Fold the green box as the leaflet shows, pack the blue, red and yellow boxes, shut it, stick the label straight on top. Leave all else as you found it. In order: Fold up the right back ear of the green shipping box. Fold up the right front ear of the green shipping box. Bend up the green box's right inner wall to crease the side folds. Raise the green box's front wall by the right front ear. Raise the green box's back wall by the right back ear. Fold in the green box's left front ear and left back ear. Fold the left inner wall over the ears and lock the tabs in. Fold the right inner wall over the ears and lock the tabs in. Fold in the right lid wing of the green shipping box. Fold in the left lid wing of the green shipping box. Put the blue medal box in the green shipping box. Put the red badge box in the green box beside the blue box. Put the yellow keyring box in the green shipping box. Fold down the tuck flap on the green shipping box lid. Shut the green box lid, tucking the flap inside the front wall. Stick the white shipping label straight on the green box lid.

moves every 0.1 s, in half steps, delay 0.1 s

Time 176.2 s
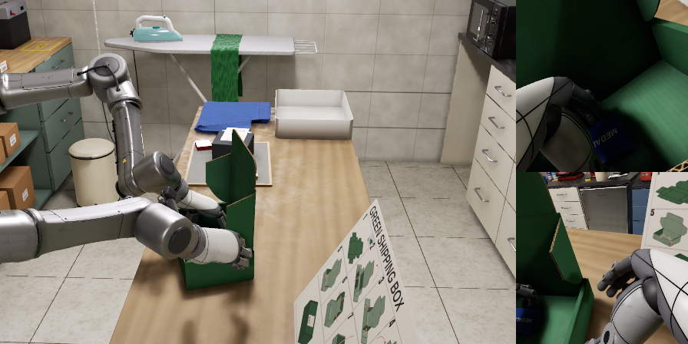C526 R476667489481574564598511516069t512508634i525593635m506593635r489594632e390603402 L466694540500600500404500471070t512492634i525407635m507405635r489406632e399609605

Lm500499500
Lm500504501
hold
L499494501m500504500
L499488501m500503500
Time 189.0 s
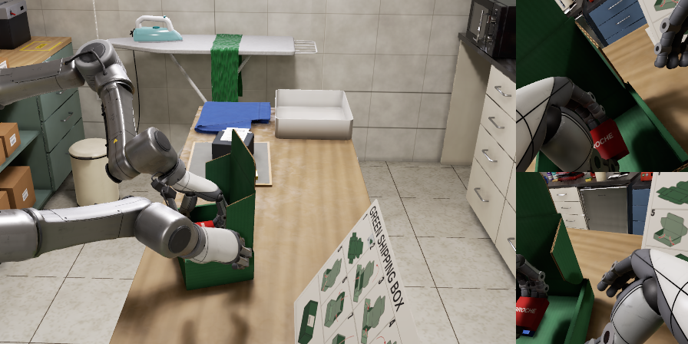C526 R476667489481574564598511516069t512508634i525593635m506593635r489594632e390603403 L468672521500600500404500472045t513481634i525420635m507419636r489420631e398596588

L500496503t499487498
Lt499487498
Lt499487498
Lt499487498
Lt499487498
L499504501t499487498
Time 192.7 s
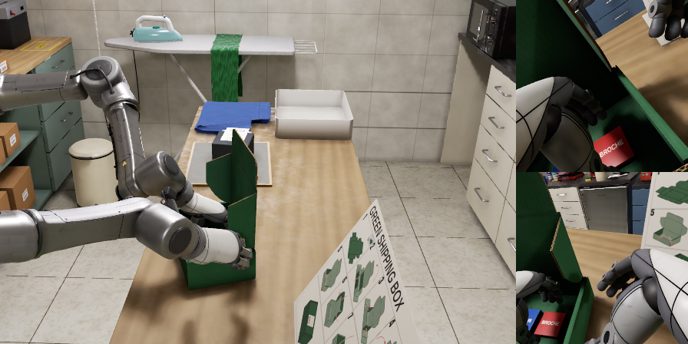C526 R476667489481574564598511516069t512508634i525593635m506593635r489594632e390603402 L470683523501600500404500472066t512490634i525408635m506408635r489408632e399603590

L434438558
L431444561501496501500
L432448563500490503500
L431456567500486503500e473454560
L428466573500480503500e470456557
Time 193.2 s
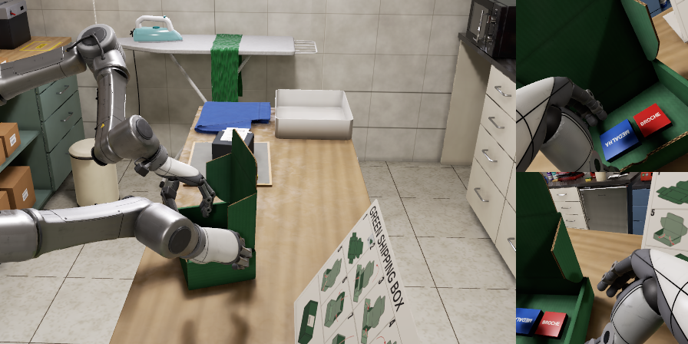C526 R476667489481574564598511516069t512508634i525593635m506593635r489594632e390603402 L453668539501600499406501466065t512490634i525408635m506408635r489408632e393588609

L430476577501472501500e472466550
L437482581501466501500e473474546
L450486582500464503500e476480543
L470490581502464504500e478486537
L491492582503464503500e482492530
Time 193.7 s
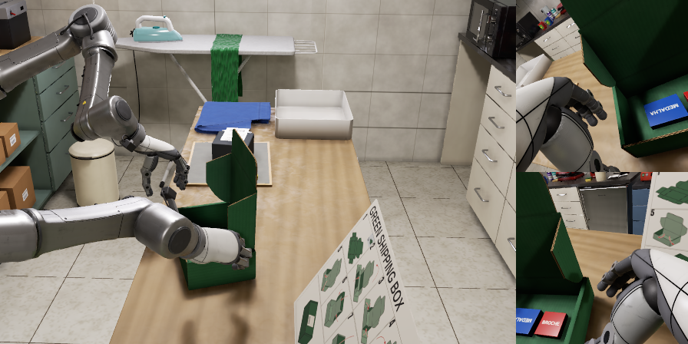C526 R476667489481574564598511516069t512508634i525593635m506593635r489594632e390603402 L439664560501600499419500441065t512490634i525408635m506408635r489408632e385580623

L516492582501464501500e488500524
L536490581501462501500e495506517
L550492581501462501500e502510510
L557494582500464500500e504512504
L559496581501464499500
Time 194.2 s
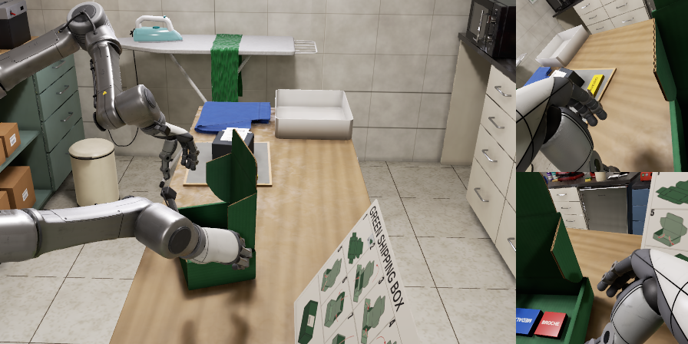C526 R476667489481574564598511516069t512508634i525593635m506593635r489594632e390603402 L450662581500600499444499417065t512490634i525408635m506408635r489408632e383581628

L560498579501464499500
L560498579501464499500
L559500581501464499500
L559504581501466499500
L560506579501466499500
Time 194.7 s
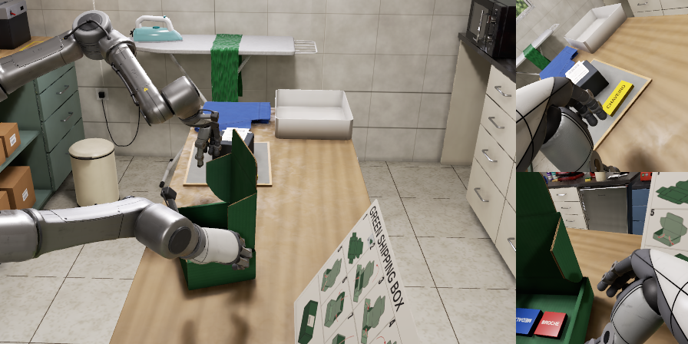C526 R476667489481574564598511516069t512508634i525593635m506593635r489594632e390603402 L466662602499600499474499404065t512490634i525408635m506408635r489408632e387587626

L561508581501464499500e533546460
L560508579501464499500e536554451
L556508572503466497500e540564441
L553506567503470497500e541576425
L535506550501478499500e534568427
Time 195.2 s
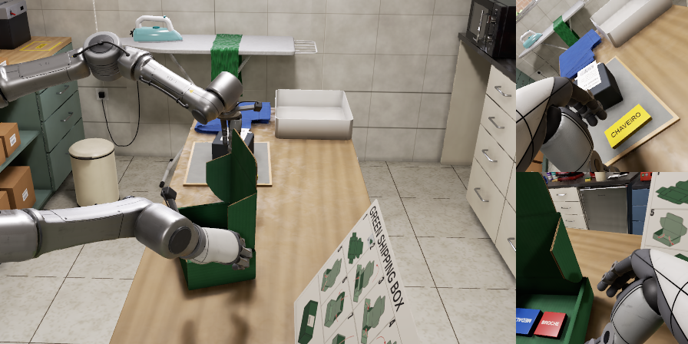C526 R476667489481574564598511516069t512508634i525593635m506593635r489594632e390603402 L483664622499600499505499400065t512490634i525408635m506408635r489408632e396601613

L513504524
L499498507503498497500
hold
hold
L495522534501500499500t500499500i500501500
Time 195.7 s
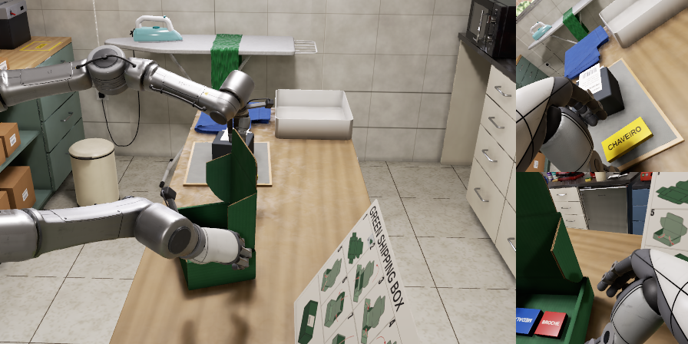C526 R476667489481574564598511516069t512508634i525593635m506593635r489594632e390603402 L485664625500600500509500400065t512490634i525408635m506408635r489408632e397605609

L495548564
L493572562
L493584540
L493588516
L494580503
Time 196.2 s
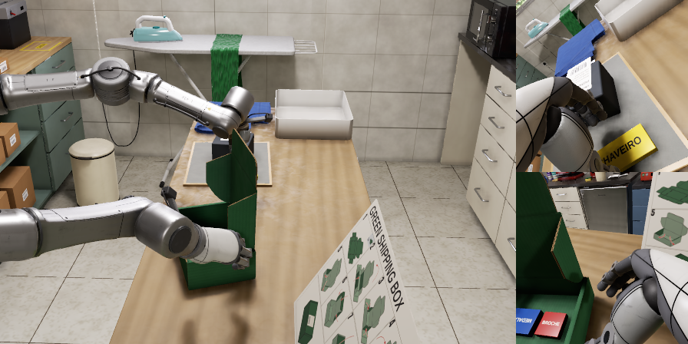C526 R476667490481574564598511516069t512508634i525593635m506593635r489594632e390603402 L485683636500600500509500400064t512489634i525409635m506408635r489408632e397617614

L496560499
L494536500501500499500e504532479
L493514502e502514486
hold
hold
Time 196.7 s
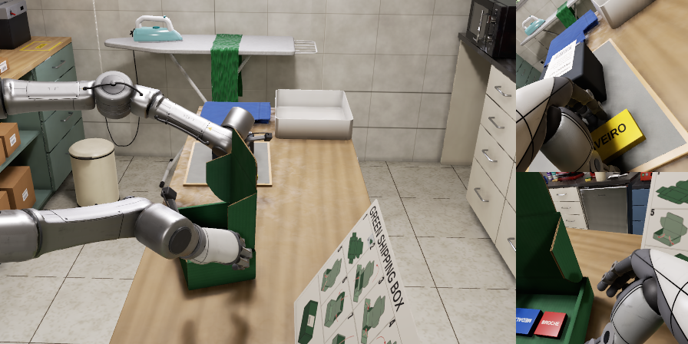C526 R476667489481574564598511516069t512508634i525593635m506593635r489594632e390603402 L485693636500600501509501400064t512489634i525409635m506408635r489408632e398623612

hold
hold
hold
L492498500
hold
L492498500
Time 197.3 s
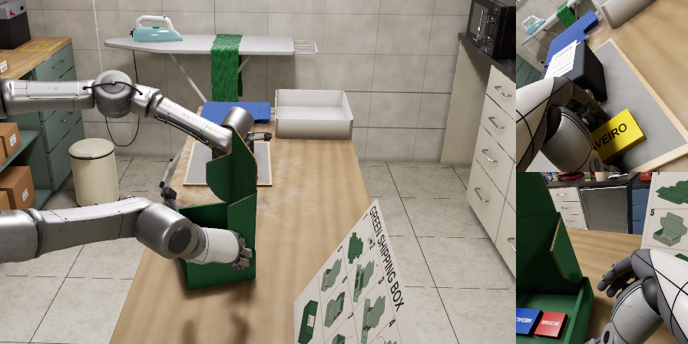C526 R476667489481574564598511516069t512508634i525593635m506593635r489594632e390603402 L485692636500600501509501400064t512489634i525409635m506408635r489408632e398622613

L492498500
hold
hold
Lt500497500i500503500m501503500r500503500
Lt501495500i500505500m501505500r500505500
hold
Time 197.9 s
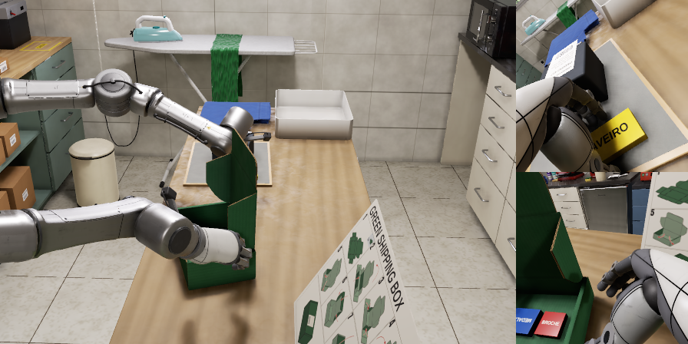C526 R476667489481574564598511516069t512508634i525593635m506593635r489594632e390603402 L484692636500600501509501400060t512487634i525412635m507411635r489411632e397622614

Lt501496500i500505500m500505500r500505500
Lt501496500i500505500m500505500r500505500
Li500505500m500505500r500505500
Lt501496500i500505500m500505500r500505500
Lt501496500i500505500m500505500r500506500
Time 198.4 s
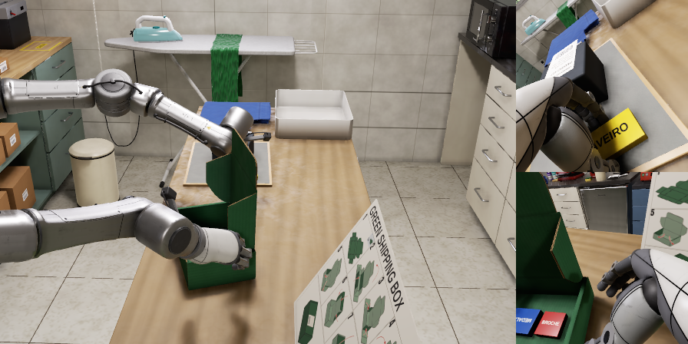C526 R476667489481574564598511516069t512508634i525593635m506593635r489594632e390603402 L484692636500600501509501400046t513481634i525419636m507418635r489418632e397622614

Li500505500m500505500r500506500
Lt500501500i500505500m500505500r500506500
Li500501500m499500500r500501500
Lt500494500i500502500r500502499
Lt501487499i500504499m500500499r500502499
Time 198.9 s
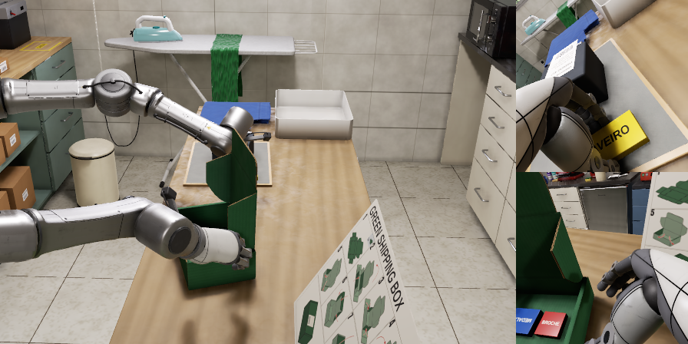C526 R476667489481574564598511516069t512508634i525593635m506593635r489594632e390603402 L484692636500600501509501400043t513482634i525423636m506422635r489423632e397622614

Lt501484497i500506498m500503499
Lt501486497r500502500
Lt501486497i499508498m500505499
Lt501486498i499509499r500503499
Lt501487498
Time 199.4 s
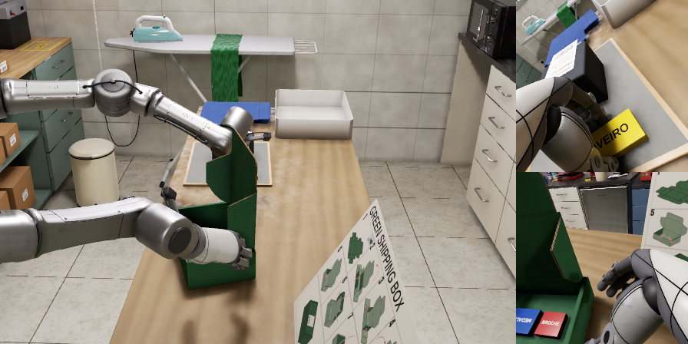C526 R476667489481574564598511516069t512508634i525593635m506593635r489594632e390603402 L484692636500600501509501400040t514479634i525423635m506422635r489423632e397622614

Lt501486498
Lt501486498m500503500r500502500
Lt501486498
Lt501486497
L494496500t501485497
L494490500t501485498
L494472500t501486498m500504499r500503499
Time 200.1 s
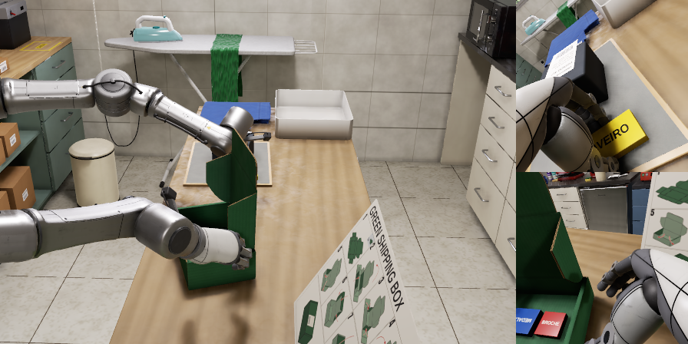C526 R476667489481574564598511516069t512508634i525593635m506593635r489594632e390603402 L484692636500600501509501400040t514479634i525423636m506423635r489423632e397621614

L493436502t501486498
L492406500t501486498
L489392495500502500500t501486498e493436504
L483402481500508500500t501486497r500502500e489430512
L468422458500518500500t501485497e475426535
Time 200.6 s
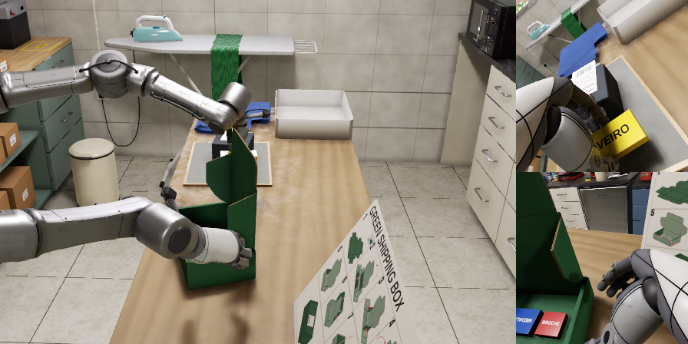C526 R476667489481574564598511516069t512508634i525593635m506593635r489594632e390603402 L483670634501600501507501400040t514480634i525424636m506423635r489423631e395605619

L450448436499526501500t501485497e466428545
L440470424499530501500t501486498e468440539
L438486417499534501500t501486498r500503499e471454530
L438494414499534501500t501486498e476464522
L440494415499534501500t501485497e481470515
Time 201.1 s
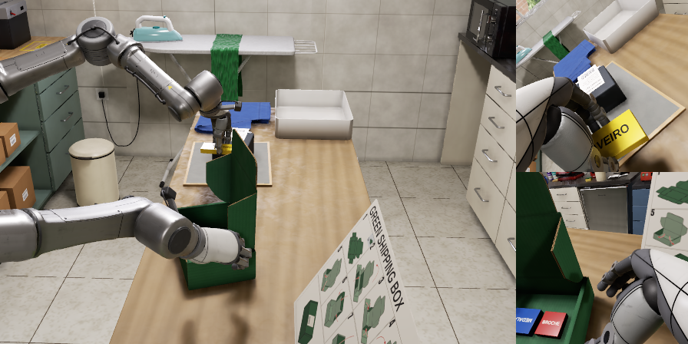C526 R476667489481574564598511516069t512508634i525593635m506593635r489594632e390603402 L468662614501600502479502402040t514480634i525424636m506423635r489423632e385588630

L440494415499534501500t501485497i499507498r500502500e485476510
L438496414499536501500t501486498e487480507
L438498414497536503500t501486498e492482500
L440502412497534503500t501486498r500503499e497486494
L440506412499534501500t501485498e501490490
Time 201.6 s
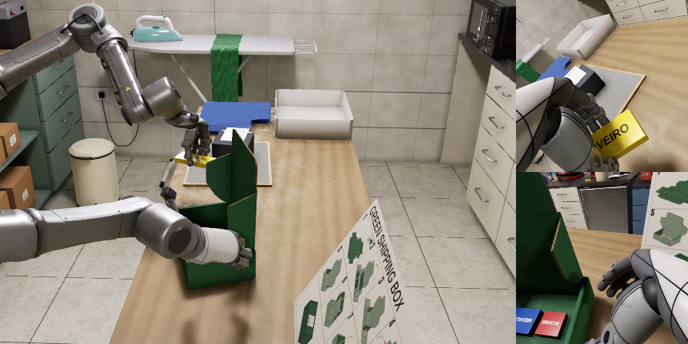C526 R476667489481574564598511516069t512508634i525593635m506593635r489594632e390603402 L453661592501600501450502414040t514480634i524423635m506423635r489423632e381581631

L440506412499536501500t501485498e504492487
L438508414499536501500t501486498e505494483
L443506415499534501500t501486498r500502500
L451508412499534501500t501486497
L472508410499536501500t501486497
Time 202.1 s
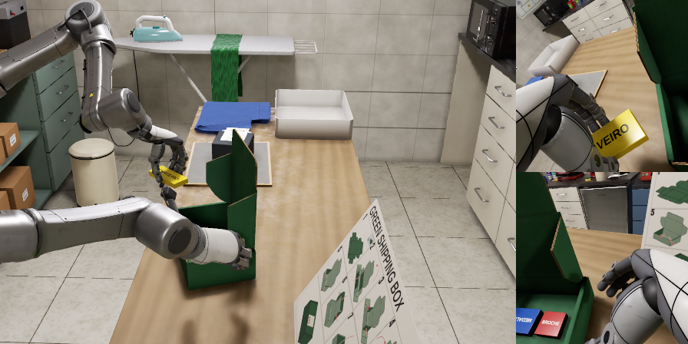C526 R476667489481574564598511516069t512508634i525593635m506593635r489594632e390603402 L438663568501600501425502434040t514479634i524423635m506423635r489423632e383579626

L503512412499536501500t501485497
L535514417499534501500t501486498r500503499e533522448
L557516422499530501500t501486498e534526444
L569514428499528499500t501486498e533532443
L572514430499526499500t501485498e531538444
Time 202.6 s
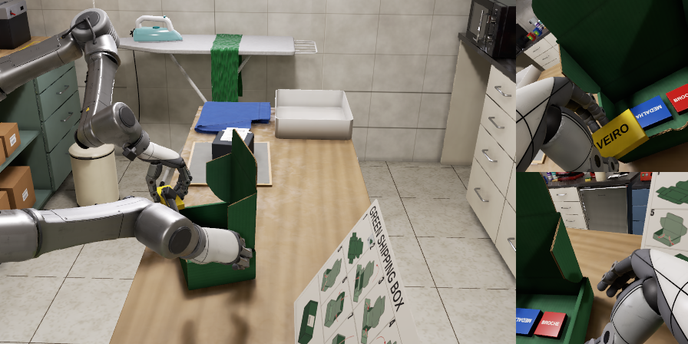C526 R476667489481574564598511516069t512508634i525593635m506593635r489594632e390603403 L447667546500600501409501459040t514480634i524423635m506423635r489423632e391584613

L573518432499524499500t501485498r500502500e530542443
L575522436499518499500t501486498e530548437
L564522447499512499500t501486497e524544443
L535514472t501486497
Lt501486497r500503499
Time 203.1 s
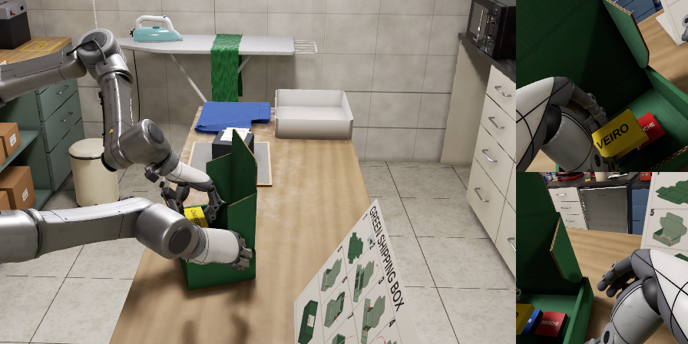C526 R476667489481574564598511516069t512508634i525593635m506593635r489594632e390603403 L464673531499600501404499472040t514479634i524423635m506423635r489423632e396593599

L497498506498500496500t501486498
L497496506t501486498i500507499
Lt501486498
Lt501485498
Lt501485498r500502500
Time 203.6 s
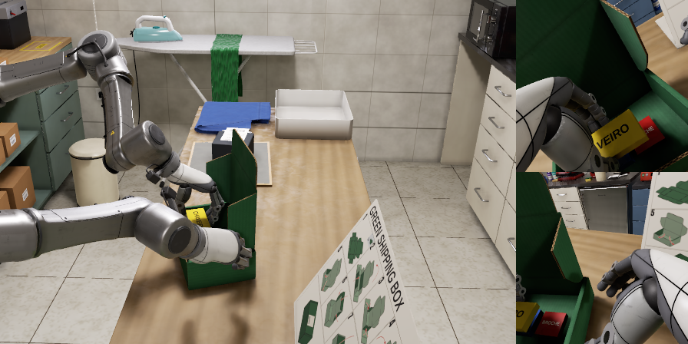C526 R476667489481574564598511516069t512508634i525593635m506593635r489594632e390603402 L464673531501600501404501473040t514479634i525423636m506423635r489423632e396593599

L501498501t501486498
Lt501486497
Lt501486497r500503499
Lt501486497
Lt501486497
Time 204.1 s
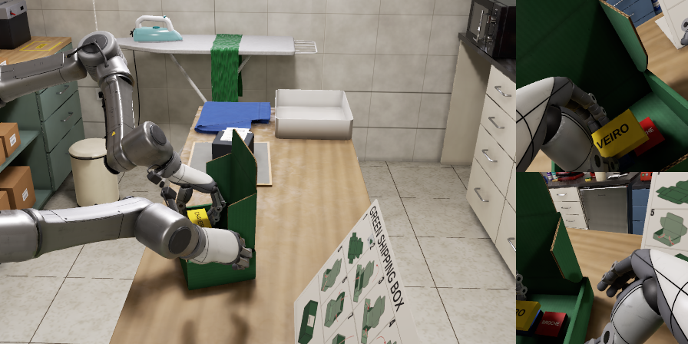C526 R476667489481574564598511516069t512508634i525593635m506593635r489594632e390603402 L464673531501600501404501472040t514479634i525423636m506423635r489423632e396593599

L499500501t501486498
L507522504500498500500t501486498
L520552508t501486498
L521568509500498500500t501485497
L513568507t501485497e512552484
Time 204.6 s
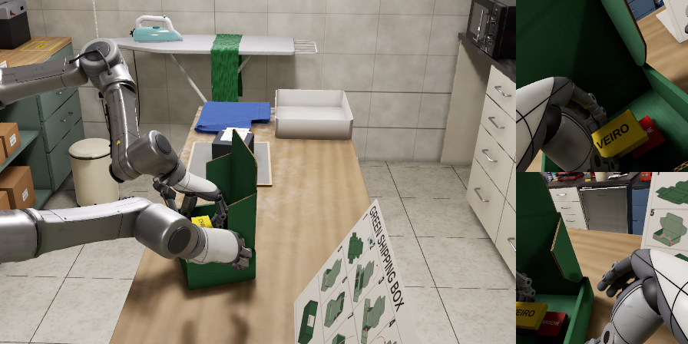C526 R476667489481574564598511516069t512508634i525593635m506593635r489594632e390603403 L468682532500600501404500471040t514479634i525423636m506423635r489423632e398601598

L504552504t501485497r501502500e507534487
L499532501t501486497
L497512503t501486497
Lt501486498r500503499
L497504503t501486498
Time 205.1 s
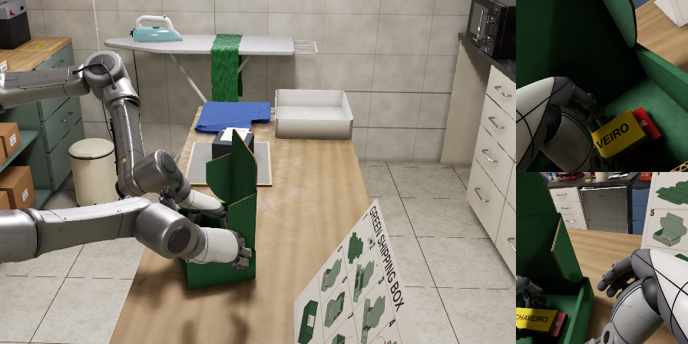C526 R476667489481574564598511516069t512508634i525593635m506593635r489594632e390603402 L469690532501600501404501471040t514479634i525423636m506423635r489423632e399605596

Lt501486498
L499498501500500500500t501486498r500502500
Lt501486498
Lt501486498
Lt501486498
Lt501486498
Lt501486498r500503499
L499498501t501486498
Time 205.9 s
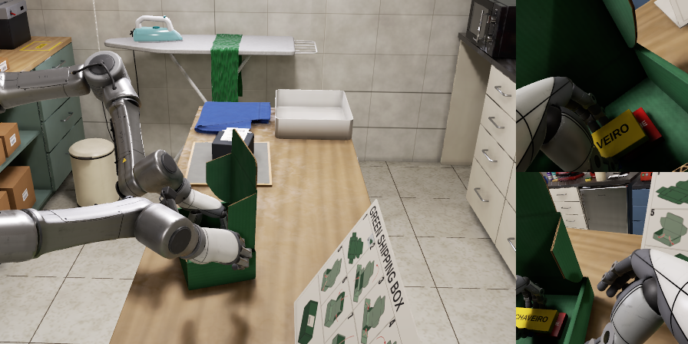C526 R476667489481574564598511516069t512508634i525593635m506593635r489594632e390603403 L469689532501600501404501471040t514479634i525423636m506423635r489423632e399605596

Lt501486498
Lt501485498r500502500
Rt500503500i500497500m500497500r500498500 Lt501491499i500504499m500502499r500501500
Rt501505500i500495500m500495500r500495500 Lt500499500i500501500m500501500r500501500
Lt500501500i500499500m500499500r500500499
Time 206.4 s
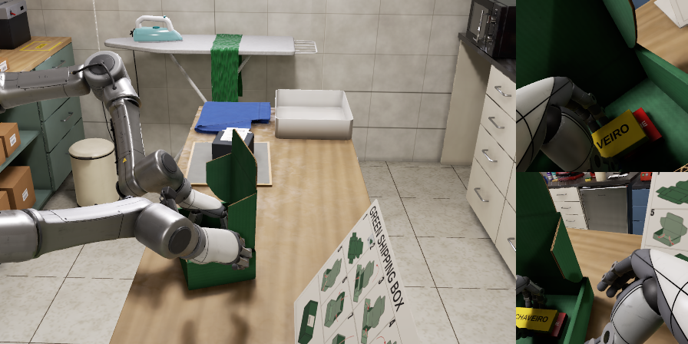C526 R476667489481574564598511516064t512510634i525591635m506591635r489592632e390603402 L469689532501600501404501471041t514480634i525423636m507423635r489423632e399605596

Rt500500499i500499500m500500501 Lr500499500
Rt500507500i500496500m500498500 Lt500500499i500499500m500499500
Rt500499500i500499500m500499500 L496498502t500501500i500499500m500498500r500498500
Rt500504500i500498500 Lt499504500i500496500m500496500r500496500
Rt500499500i500501500m500499500 Lt499507500i500491500m500492500r500490500
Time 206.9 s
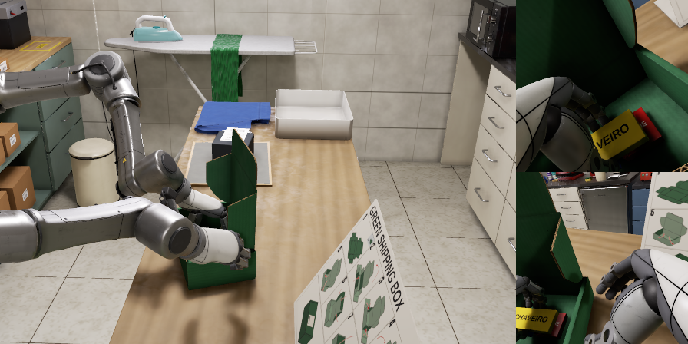C526 R476667489481574564598511516058t513514634i525587635m506588635r489589632e390603402 L469690532501600501404501471046t513483634i525421636m507420635r489420632e399605596

Lt499508500i500488500m500489500r500488500
Lt499508500i500488500m500489500r500488500
Lt499505500
Lt500502500
hold
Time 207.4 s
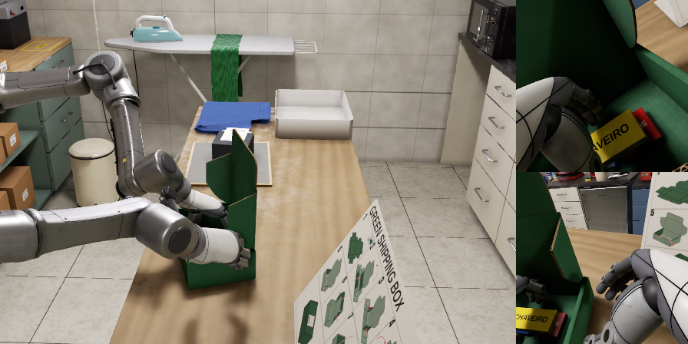C526 R476667489481574564598511516057t513514634i525588635m506588635r489589632e390603402 L469689532501600501404501471069t512492634i525406636m507407635r489406632e399605596

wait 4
L496492502
L496478502
L497452503
L489434500
L467432494e489450503
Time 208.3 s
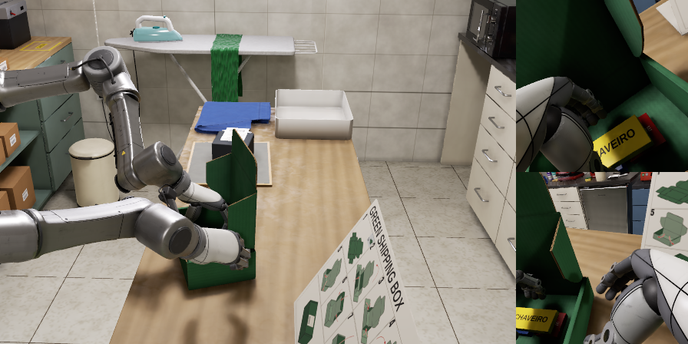C526 R476667489481574564598511516057t513514634i525588635m506588635r489589632e390603402 L468681532501600501404501471069t512492634i525406636m507407635r489406632e398600598

L450436489
L443438484
L447448491494498500500
L461468509480496498500
R489484500 L471488525469494495500
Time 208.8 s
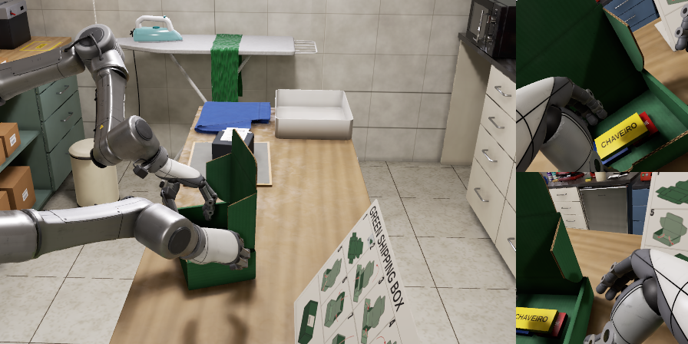C526 R476667489481574564598511516057t513514634i525588635m506588635r489589632e390603403 L456667530503600495405501470069t512492634i525406636m507407635r489406632e394589604

R470446497 L474496533464492494500
R453414497497500497500 L473496532463492492500e482526585
R451404511491500492500 L471494528463492492500
R461414535486498486500 L470496529463492492500
R479434563481498479500 L474500533463494492500
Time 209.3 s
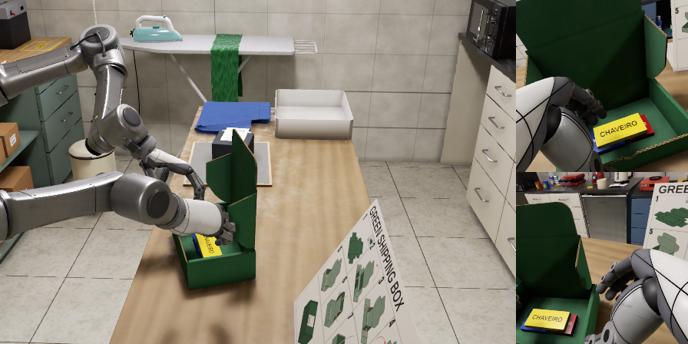C526 R467648491486579560599506516057t513514634i525588635m506587635r489589632e382595399 L450666536511592463407496463069t512492634i525406636m507407635r489406632e389596627

R492450584475498474500 L476500540463494492500
R497458591475500471500 L470500549463492492500e457558586
R495458589475500471500 L465498560467492494500e446552589
R494458585475498471500 L460496577474496495500e429538595
R494456585475498471500e557482568 L466498594484498496500e419524591
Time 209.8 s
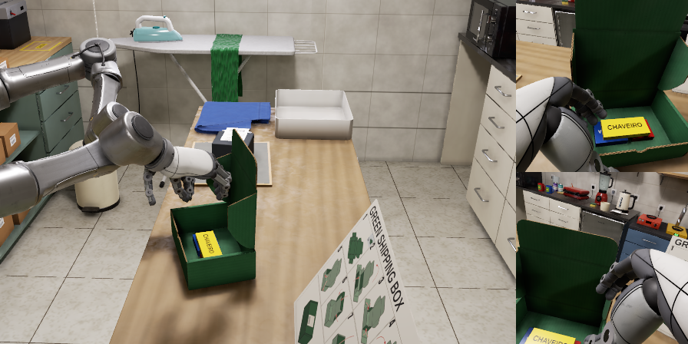C526 R467637512507592539597485517057t513514634i525588635m506587635r489589632e394593410 L443665550519577439409491460069t512492634i525406636m507407635r489406632e376610652

R494458588475498471500e557478576 L487502604e423510576
R497458588475498471500e557476585 L517506599497500500500e436500553
R501460586475498471500e553476592 L552512582e467496526
R512458580477500475500 L568516553
R538452567484500482500 L558522508
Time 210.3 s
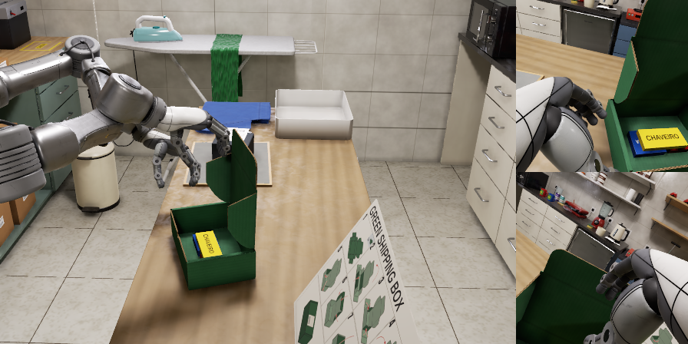C526 R469626534530594518591466524057t513514634i525588635m506587635r489589632e408586432 L450667572520574436409490460069t512492634i525406636m507407635r489406632e364610664

R565452554491500489500 L539526471
R584468539497500494500 L524526451
R580486526e521506553 L516526452
R546496510 L508522469
L501518484
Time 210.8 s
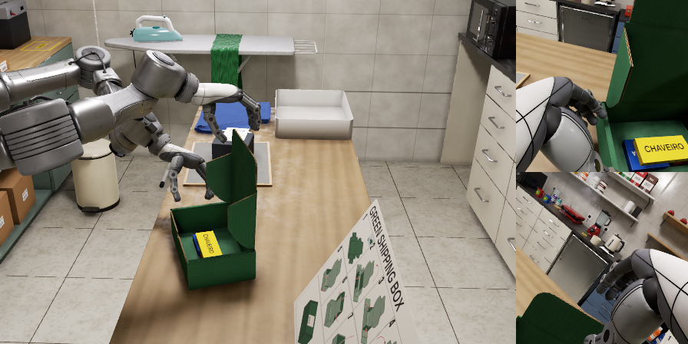C526 R487620544534593514589463526057t513514634i525588635m506587635r489589632e414584447 L457675564520575436409489460069t512492634i525406636m507407635r489405632e372618657

L497516492
L498518496e508510491
L500518497e507510493
L500526497
R503502500 L500532494t500499500i499500500
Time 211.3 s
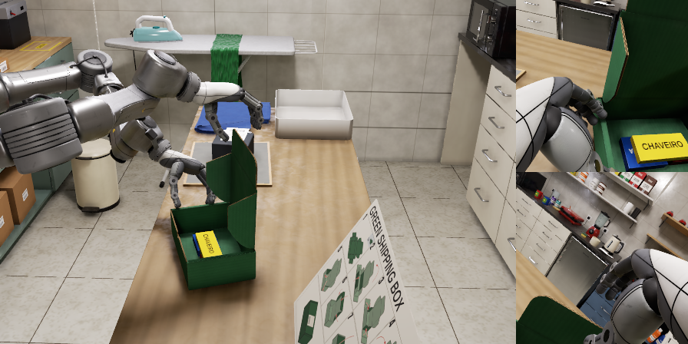C526 R487619544535593514589462526057t513514634i525588635m506587635r489589632e414584446 L457677563520574436409490460070t511493634i526407636m507407635r489405632e373620656

L500536494
hold
L500536494t500498501i498500500
Lt500497501
hold
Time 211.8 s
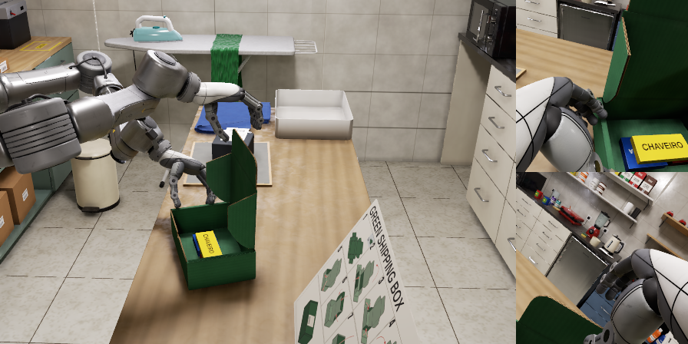C526 R487619544535593514589462526057t513514634i525588635m506587635r489589632e414584446 L457677563520573435409489460070t511494634i526407635m507407635r489405632e373620656

hold
Lt501496501i497499500
R504500496
hold
R504500496 Lt501495500i497499500
hold
Li496499500
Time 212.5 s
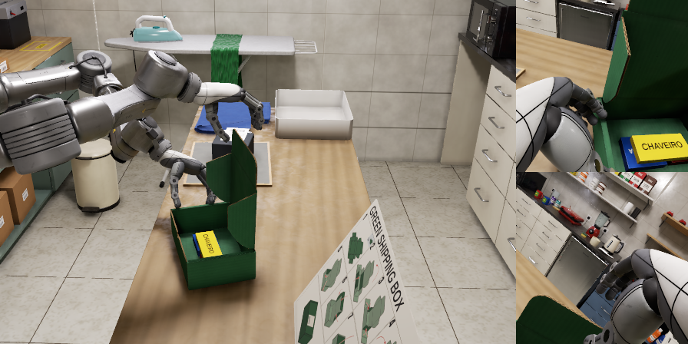C526 R487619544535593514589462526057t513514634i525588635m506587635r489589632e414585446 L457677563520573435409489460070t511493634i526407635m507407635r489405632e373620656

Rt500501500i500499500m500499500r500499500
R503506500t501504500i500496500m500496500r500496500 Lt501494501
R504514498t501505500i500495500m500495500r500495500
R506520500i500495500m500495500r500495500
R506520500t501504500i500495500m500495500r500495500 Lt501494501i496499501
R506520500t501504500i500495500m500495500r500495500
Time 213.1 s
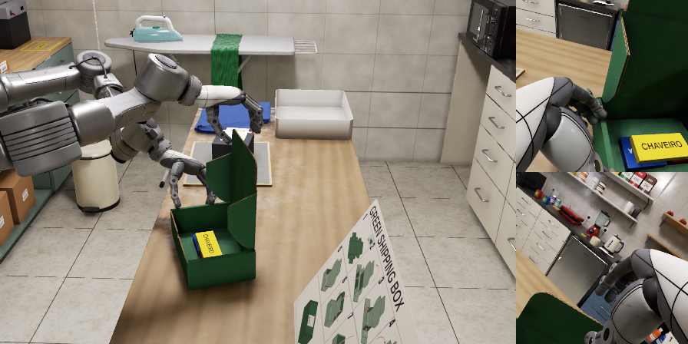C526 R487622544535593514589462526047t513519634i525582635m506582635r489584632e415586446 L457677563520573435409489460070t511493634i525406635m507407635r489405632e373620656

R504522498i500495500m500495500r500494500 Lt501493501
R506520500t501503500i500495500m500495500r500494500
R504520501t501504500i500495500m500495500r500494500 Lt501495501i496498500
R504514501i500495500m500495500r500494500 Lt500494500i499501500m500501500
R504508498t501504500i500495500m500495500r500494500 Lt500490500i499504500m500502500
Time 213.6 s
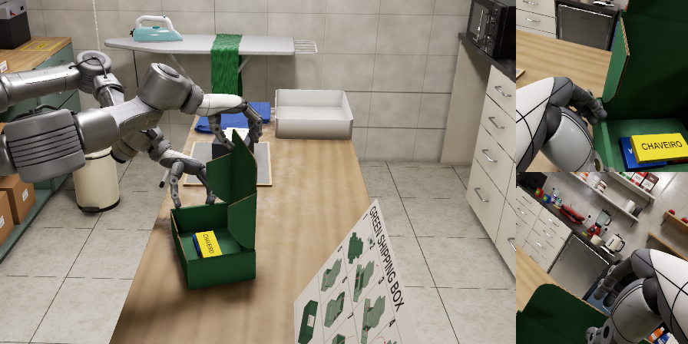C526 R488627544535593514589462526034t514524634i525575636m506574635r489575632e416589447 L457677563520573435409490460070t511493634i525406636m507407635r489405632e373620656

R503502497t501504500i500495500m500495500r500494500 Lt501486500i499506500m500504500
Ri500495500m500495500r500494500 Lt501487500m500503500
Rt501504500i500495500m500495500r500494500 Lt501489500i499505500m500501500
Rt501504500i500494500m500495500r500494500 Lt500491500i499503500m500499500
Rt501504500i500494500m500495500r500494500 Lt500493500m500498500
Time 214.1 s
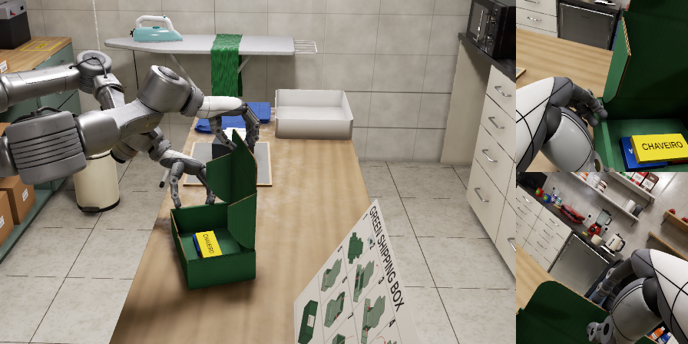C526 R488627544535593514589462526021t515529634i525567636m506566635r489565632e416589446 L457677563520573435409489460068t511493634i526407636m507410635r489405632e373620656

Rt501504500i500494500m500495500r500494500 Lt500495500i498502500m500498500
Rt501504501i500494500m500495500r500494499 Li498501500m500498500
Rt501504501i500494500m500495500r500495499 Lt500496500
Rt501505500i500494500m500495500
Rt501507500m500495500r500498500 Lm500499500
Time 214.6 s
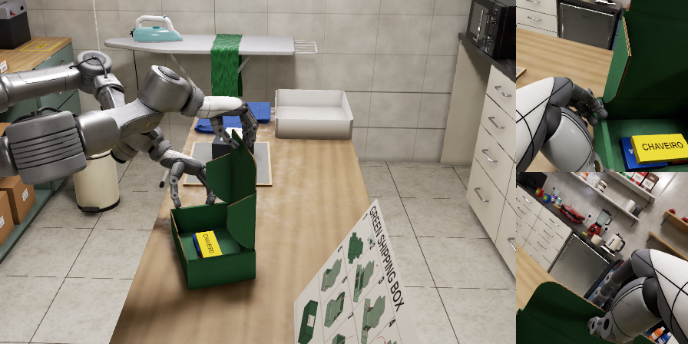C526 R488627544535593514589462526007t516535635i525558636m506559636r489557631e416589446 L457677563520573435409489459070t511494633i526407635m507408635r489405632e374620656

R494502494503500491500t501504499i500497499m500499500r500498500 Lt500497501
R481504491507500479500t502517494i498491496m500497498r500498499 Li498500501
R469508487509500470500t503530487i496484492m500494495r500495498
R459512483510500466500t504536482i495481490m499491494r500494497e498540465
R453518483512502464500t504534483m499492495
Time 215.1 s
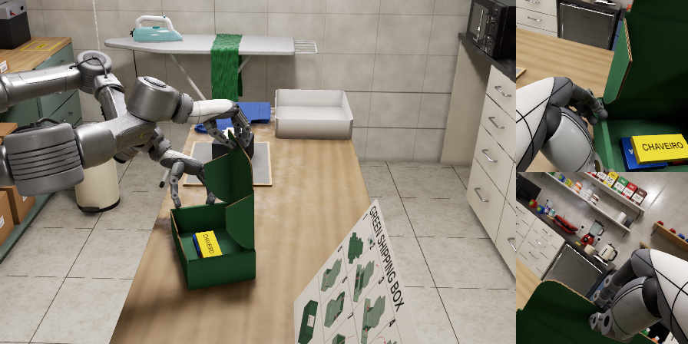C526 R483628543550585518582447524000t517540634i523554635m507555634r489557631e415596440 L457677563520573435409489459070t511494634i526408636m507407635r489405632e373620656

R453524483512502467500t504534484i496480491m499491496r500493497 Lt500495500
R461530485512500470500t503533484 Lt500494500i498501500m500501500
R471536489512500470500t503532484i494480490m500490495
R476544491511502471500t503532485e508560497 Lt500496501
R479552491509502473500t504533484m500491495r500494498e507560504
